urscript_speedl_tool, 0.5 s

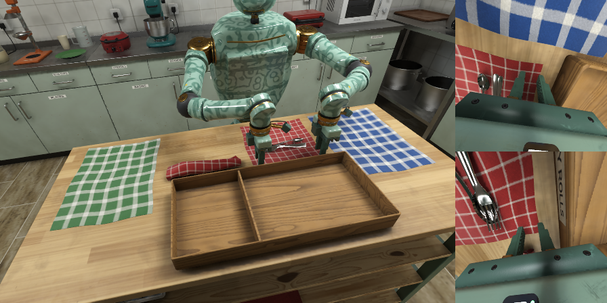R 82 574 651, 1 100 1, 17 1 -98, 28. L 310 575 690, 0 100 1, 17 1 -99, 25. Base. Camera 606, -4 63 77, 100 6 0

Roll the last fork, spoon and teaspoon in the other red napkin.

speedl(in_tool([0.000, 0.001, 0.033, 0.00, 0.00, 0.00]), a=5) # right
rq_move(191) # right
speedl(in_tool([0.005, 0.001, 0.030, -0.01, -0.01, 0.00]), a=5) # left
rq_move(197) # left
set_base([0.000, 0.000, 0.000])
